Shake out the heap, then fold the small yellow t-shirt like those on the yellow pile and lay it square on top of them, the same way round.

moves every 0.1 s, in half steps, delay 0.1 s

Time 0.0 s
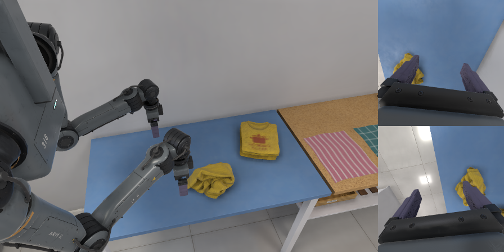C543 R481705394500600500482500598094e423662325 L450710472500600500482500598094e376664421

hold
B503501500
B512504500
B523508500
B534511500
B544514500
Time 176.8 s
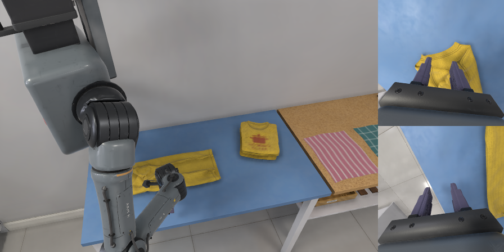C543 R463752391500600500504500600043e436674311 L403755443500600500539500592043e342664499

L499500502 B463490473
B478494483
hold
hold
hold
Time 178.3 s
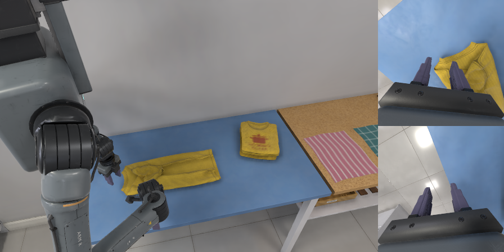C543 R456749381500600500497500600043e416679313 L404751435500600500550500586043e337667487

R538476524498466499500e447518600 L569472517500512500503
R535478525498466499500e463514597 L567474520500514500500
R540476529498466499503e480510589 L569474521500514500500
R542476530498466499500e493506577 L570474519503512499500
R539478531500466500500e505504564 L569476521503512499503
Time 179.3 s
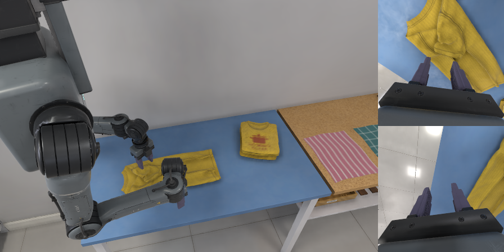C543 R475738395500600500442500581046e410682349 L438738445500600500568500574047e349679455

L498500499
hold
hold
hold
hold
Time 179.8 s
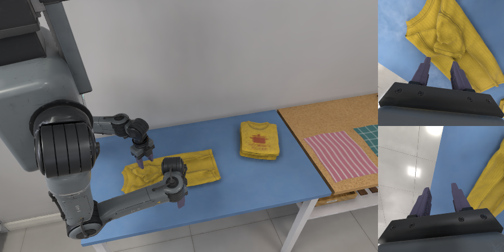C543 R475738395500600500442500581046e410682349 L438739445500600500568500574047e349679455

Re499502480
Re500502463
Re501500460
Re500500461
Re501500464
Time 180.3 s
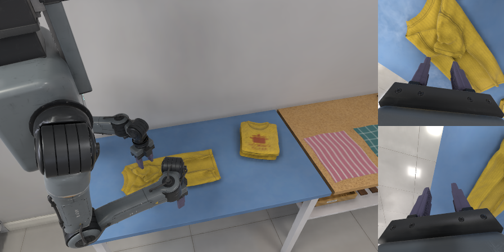C543 R475738395500600500442500581046e410683341 L438739445500600500568500574047e349679455

Re503498467
Re504498467
Re506498470
Re507500473
Re508500475
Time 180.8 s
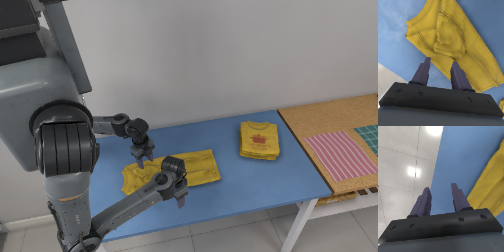C543 R475738395500600500442500581046e411682333 L438739445500600500568500574047e349679455

R502500501500498500500e510500480 L504500501
R516494513500486500500 L529494509500506500500
R532488528501474498500 L556486520500514500500
R543484539501468498500 L573482527500518500500
R542484540500464500500 L571484526500518500500
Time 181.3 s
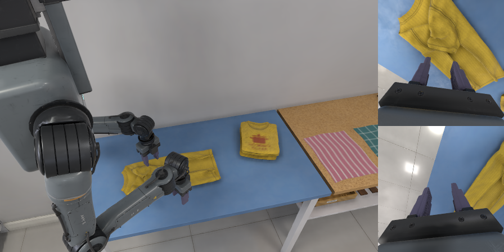C543 R480736400500600500429500570046e417684336 L448736449500600500574500567047e359682450

R539486543500464500500 L570486530500518500500
R538486545500466500500 L570486534500520500500
R540486546500466500500 L571484539500520500500
R539486548500466500500 L570484541501520498500
R539486552500466500500 L571486543503520499500
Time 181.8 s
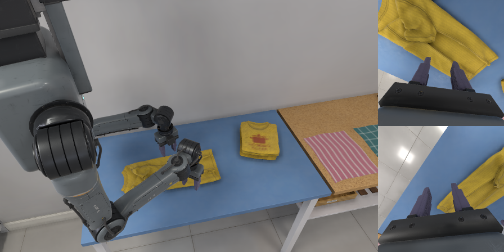C543 R491732413500600500410500543046e428684350 L468732459500600500585500552047e380684448

R539486554500466500500 L570488545502520501500
R540488557500466500500e551490540 L571488548500520500500
R540488557500466500500 L571488550500520500500
R540490557500466500500 L570490551500520500500
R540490561501466498500 L569490553501520498500
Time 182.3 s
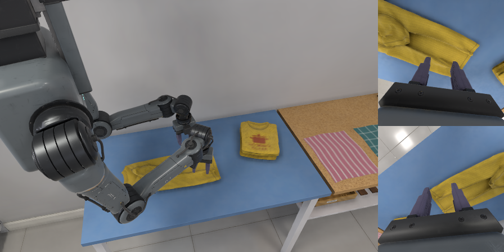C543 R501729427500600500401500514046e439682361 L485729471499600500593501536047e397683452

R540490563501466498500 L571492554501520498500
R538492562500468500500 L569494553500518500500
R532494554500474500500 L557494546500516500500
R526494538502480501500 L541494533501512498500
R512498520502488501500 L519500516
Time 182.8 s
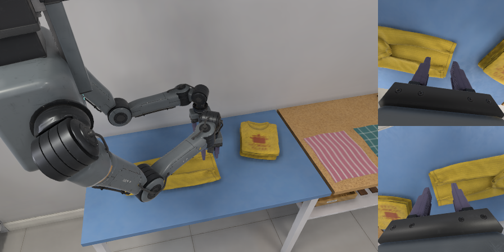C543 R512727444500600500401500483046e455673375 L504727486500600500598500519047e418675465

hold
hold
L498500499500500500500
hold
hold
hold
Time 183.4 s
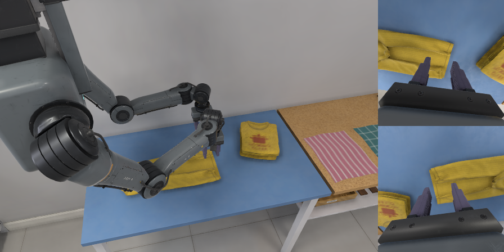C543 R512727445500600500402500482046e456673376 L504727486500600500598500518047e419674465

R502500501
hold
hold
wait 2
R500508500e501508498 L500508500e500508500
R500522500e501522498 L500522500e500522500
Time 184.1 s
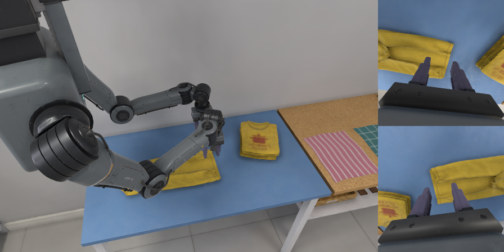C543 R512728445500600500402500482046e456673376 L504728486500600500598500518047e419675465

R498536499e501536498 L500536500e500536500
R498546499e501542498 L500546500e499542502
R500552500e501542496 L500552500e499542504
R500546500e501540498 L500546500e499540502
R500542500e501540498 L500540500e500540500
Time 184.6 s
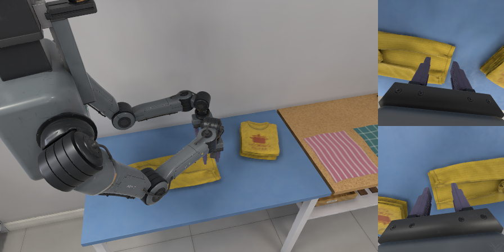C543 R512740445500600500402500482046e456684375 L504741486500600500598500518047e418685466

R502536501e500540500 L500536500e500540500
R500538500e500540500 L500538500e500540500
R500540500e500540500 L500540500e500540500
R500536500e500540500 L500536500e501540498
R500524500e497538501 L500524500e501538496
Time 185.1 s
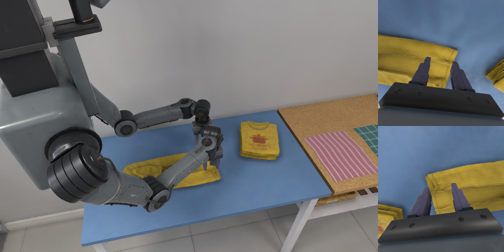C543 R512751445500600500402500482046e456695375 L504751486500600500598500518047e419697466

L500510500
hold
hold
hold
hold
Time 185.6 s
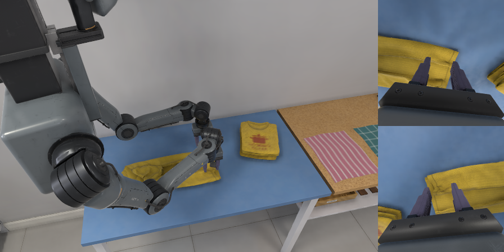C543 R512752445500600500402500482046e456698376 L504752486500600500598500518047e419699465

R510506502 L511506500499500502500
R519514506499500502500 L522514498
R529522509498500506500 L531520497500500504500
R530528510499500508500 L533528498500500506500
R525532508500500506500 L529534498497500507500
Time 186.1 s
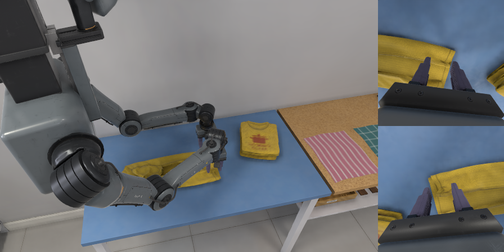C543 R517757446496600499402496482046e462693379 L510757486496600500598504518047e426694469

R517536505498502506500 L520536497498500506500
R509542504 L510540497
R506542502 L504542500
R502538501 L503536499
R502528501 L503526499500500500500
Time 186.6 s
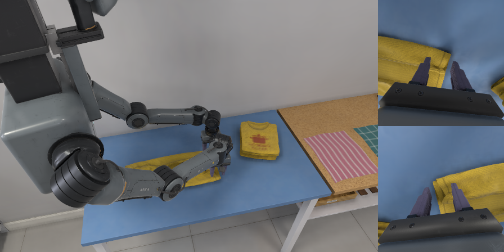C543 R520768447493600498402493482046e469687383 L513768486493600499598507518047e432688473

R502514501 L502514501
hold
hold
hold
R500502500 L500502500
R500504500
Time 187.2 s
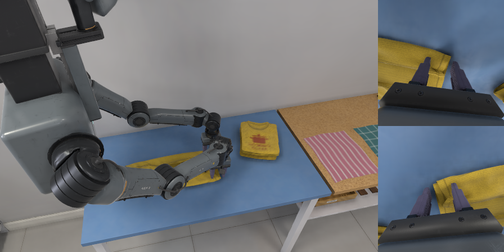C543 R521770447493600498402493483046e470687383 L514770486493600499598507518047e433687473

R500506500 L500502500
R498508499
R498508499 L500502500
R498508499
R499506502
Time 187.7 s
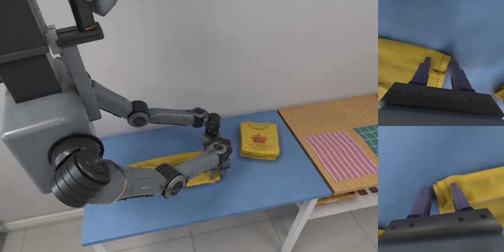C543 R520772447493600498402493483046e470686383 L514770486493600499598507518047e434687473

R499506502 L500502500
R498506499500500500492 L498502499500500500492
R494506498 L494502500
R492506499500500500484 L492502499500500500484
R490506498 L490500498
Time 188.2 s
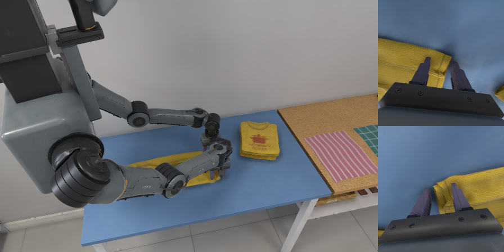C543 R520772447493600498402493482038e470686384 L513770486493600499598507518037e433688473

R490506498500500500485 L492500499500500500490
R491506496 L494502500500500500492
R491506496501500498490 L492502499500500500490
R489508496 L490502498
R490508494500500500495 L490504498500500500492
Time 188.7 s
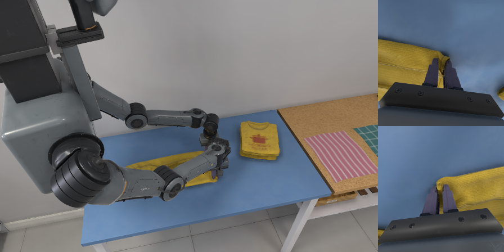C543 R518772447494600499402494482014e468689382 L511771485494600499598507518017e430690472

R490508494 L492502499
R489508496498500499495 L490502498499500502495
R487508495498500499495 L490504498
R490508494 L493504497
R492510493499500502500
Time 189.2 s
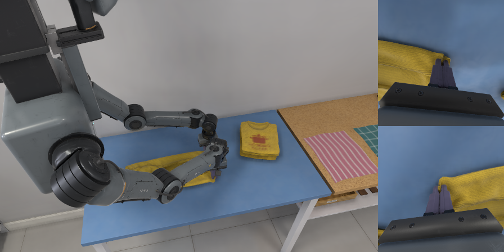C543 R516771447494600499402494482005e466690381 L509771485493600499598507518004e428692472

L496504499
R496510494499500502490
L496504499
R494508493
hold
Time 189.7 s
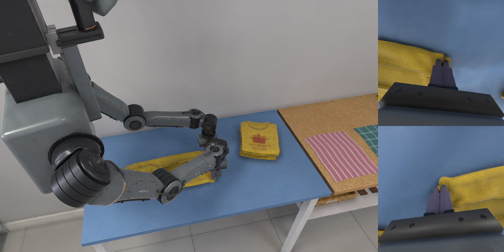C543 R516771447493600499402493482004e466690381 L509771485493600499598507518004e428692472

hold
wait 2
Re520490499
Re532482500
Re535476503
R495508496e536472506
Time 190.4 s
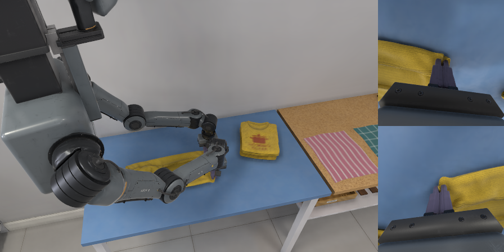C543 R516771447494600499402494482004e471687381 L509771485493600499598507518004e428692472

Re537468510
Re533464513
Re529460518
Re525458523
Re521458528
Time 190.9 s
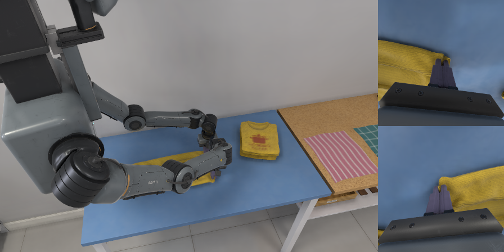C543 R516771447494600499402494482004e480677385 L509771485493600499598507518004e428692472

Re515458532
R495510496e505460536
R494504493e501468530 L496500499
R494494493499502502500e503488508 L494490498
R491480494497502503500e508504486 L493478497499500502500
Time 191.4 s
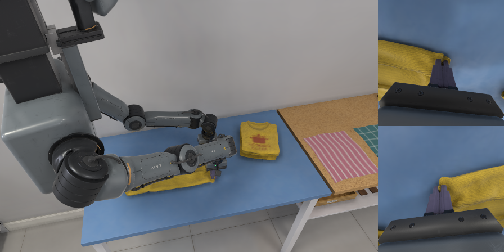C543 R516771447493600499402493482004e482669391 L509770485493600499598507518004e427693472

R490464494498500506500e511508477 L493466497500500504500
R490456498498500506500 L490460498500500506500
R486456497498500506500 L486460497500500506500
R479460498500500506500 L480462496500500506500
R473464493500500506500 L473464493500502506500
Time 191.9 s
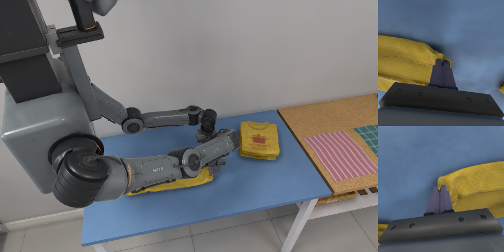C543 R512761446489599497402489482004e485670386 L506760484489599498598511518004e425695468

R477466499e511496489 L472470495498500506500
R482472508501500503500e523474496 L477478497498500506500
R482484497499500504500e533460494 L482484497
R481490488498500506500e530464490 L484486498500500504500
R479490487498500506500e522474489 L481488494
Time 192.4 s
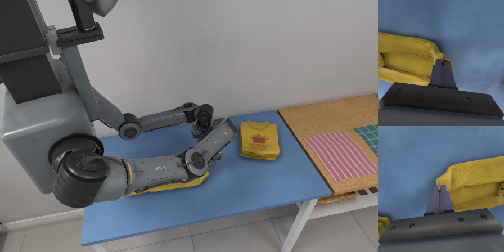C543 R507754446487599498403486482004e490667384 L500754483486599497597514517004e422698464

R479488494499500504500e517482490 L481486494499500502500
R478486496499500504500e513488490 L477486497499500502500
R482492497e507494492 L484492498
L494498500499500502500
R500500500
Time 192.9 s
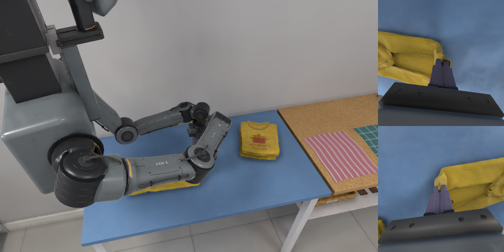C543 R501751444483598496403483483004e494662381 L494750482484599497597517518004e419700460

hold
hold
R490490498501500498500 L490492498501500498500
R480480496502500494500e516494476 L480480496501500496500
R469472492501500492500e523484470 L467472491503500493500
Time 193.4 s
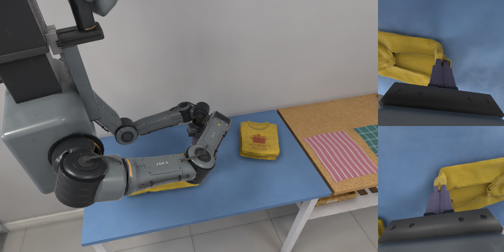C543 R500749444484599497403484482004e496662378 L493749482485599497597516518004e417701458

R461464491502500490500e524480471 L459468490502500490500
R454464490503500488500e524474477 L452468492502500490500e444522467
R452468492503500488500e520466487 L452468492502500490500e439520476
R449472493502500490500e519462497 L452474492502500490500e440518478
R450474491501500492500e516458504 L450476491502500490500e440516478
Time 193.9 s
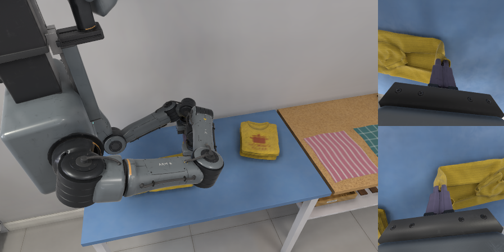C543 R490741442494600499402494482004e501656373 L482741480494600499598506518004e405705450

R448476490501500492500e511456511 L448478490503500493500e439512480
R445480491501500492500e505454519 L446480489502500494500e442508477
R444482490500500494500e503454525 L444484490500500494500e441506474
R442484490502500494500e498452532 L441486492500498494500e434504482
R442492490500500494500e492454538 L442490490500500494500e433502484
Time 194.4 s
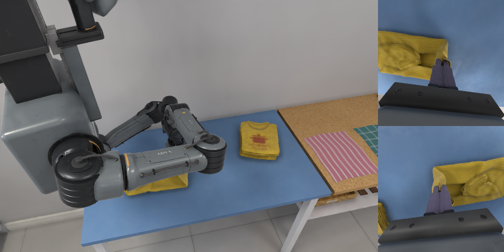C543 R473734439503600501402503482004e503641379 L466734476503600501598497518004e385709443

R442498490500498496500e485458543 L444496490502500494500e436498477
R442502490500498496500e481460548 L442504490502500494500e435494470
R442506490502500494500e474466550 L442510490500500494500e433488469
R442512490502500494500e471488546 L442514490500500496500
R442516490500500496500e471510540 L442516490500500496500
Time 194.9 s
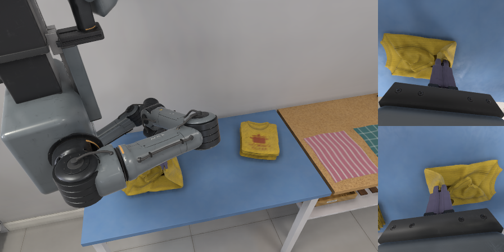C543 R458734436508600502402508482004e499632389 L451735474508600502598492518004e370707437

R444518489500500496500e470518538 L444518490502500494500
R445520491502500494500 L445520491502500494500
R447524492502500494500 L447522492500500496500
R452524492500500496500 L452524492500500496500
R472516495 L473516493
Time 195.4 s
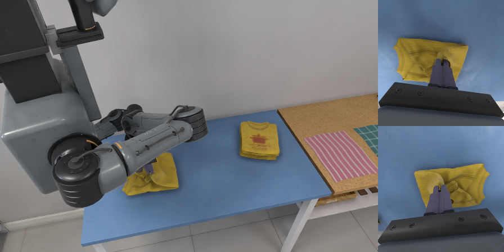C543 R442741433513599503403513482004e488639401 L434740471513599503597487518004e348699428

hold
R504500501 L504500501
hold
hold
hold
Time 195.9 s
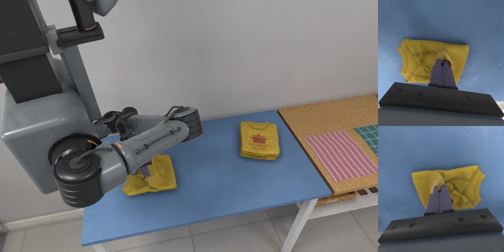C543 R439742432514599502403514482004e487640402 L432742470513599503597486518004e346698428

hold
R480516496501500498500 L478516496501500498500
R458534492 L458534492
R445542491501500498500 L447544492501500498500
R455542493501500496500e461550517 L455544493500500496500
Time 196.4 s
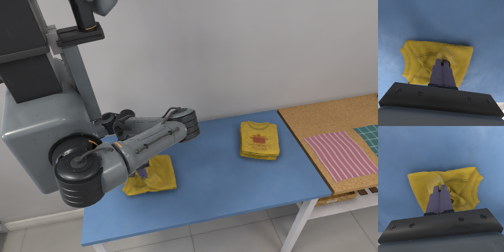C543 R433747431514599503403515482004e482645406 L426747469514599503597486518004e337694429

R464544494501500496500e465560506 L462544493
R464546492e468558500 L464546492501500498500
R466550493501500498500e469556496 L465548495501500498500
R469550496e470558490 L469550496
R478542496e478552485 L478544491
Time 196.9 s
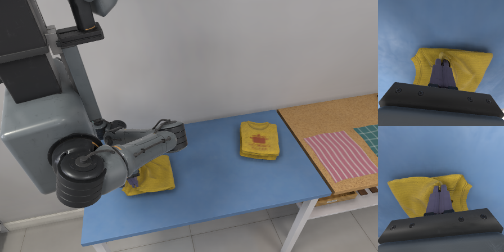C543 R423760430517599503403517482004e473661405 L416760468516599504597484518004e322686444

R486530497e486546481 L486532497501500498500
R494516500e493528486 L493516502
hold
hold
hold
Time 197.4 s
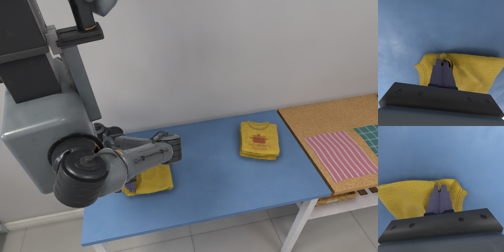C543 R420766429517599503403517482004e471668402 L413766467517599504597483518004e319685449

hold
R498502499 L498500499
R496504499e495516491 L496502499
R493504497e492522488 L494504498
R491504496e490520492 L492506499
R492504499e491512496 L494506500498502499500
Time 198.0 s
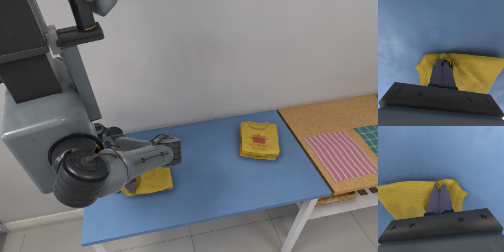C543 R419766428517599503403517482004e470671400 L412766467517599504597483518004e318684450

R496504499498500499500e494506500 L494504500
R499502497 L496502499500500500500
hold
hold
hold
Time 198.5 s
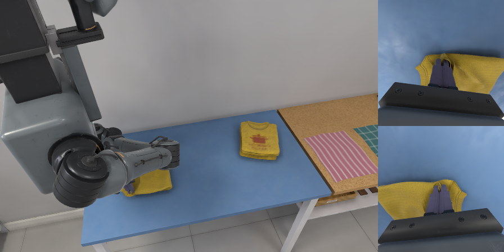C543 R418767428517598503403517482004e469672400 L411767467517598503597483517004e318684449

R492500499500500500515 L492500499500500500516
R484500498502500501531 L484500498500500500532
R479498498 L482498497
R484496498500500500538 L486496497500498500533
R490490498499500502500 L488490497499498502500
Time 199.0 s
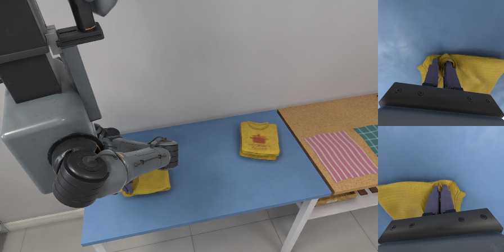C543 R415767428517599503403517482022e467673401 L408767466517599503597483518031e315681449

R492486499499500504514 L492486499500500504505
R496484499499500504500 L496484499500500504500
R498484499500500504500 L498484499499500504500
R498484499500500504500 L498484499499500504500
R500484500499500504500 L501486498500500506500
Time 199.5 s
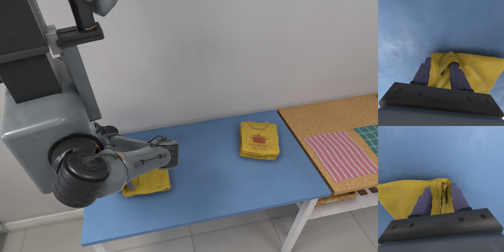C543 R413763427513599503403514482043e469672401 L406763466514599503597486518043e316681445

R499484502499500504503 L500484500500500506503
R502484501499500504500 L502482501499500504500
R501484498499500504500e512484503 L501482498499500504500
R501482498500500504500e512478507 L501482498499500504500
R501480503500500504500e514476508 L502482501500500504500
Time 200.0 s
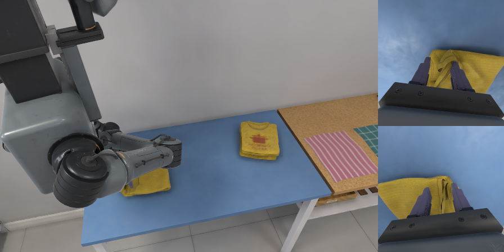C543 R413758427510600502402510482046e472668401 L406758465509600502598491518046e321683432

R502482501499500504500e512478507 L503484499500500504500
R499490502e507486505 L500488500
hold
R498500499
hold
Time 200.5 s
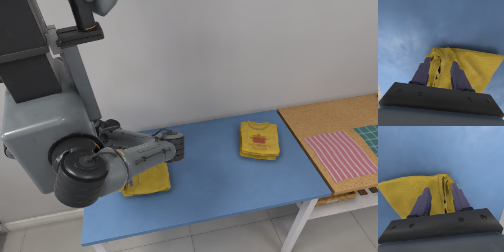C543 R413755428507600502402508482046e473665402 L407755465507600502598493518046e323683430

hold
hold
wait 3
R502500501 L502500501
R504500501 B499501499
R504500500 L504500501 B498501499
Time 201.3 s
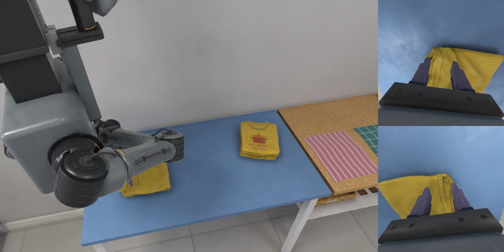C543 R414755428508600502402508482046e473665402 L407755465507600502598493518046e323683430

R504500501 L504500501 B497501499
R506500500 L506500500 B496501498
R510500502500498500500 L508500501500498500500 B495501497
R510500502 L510500502 B494502497
R513500501 L510500502 B494503497
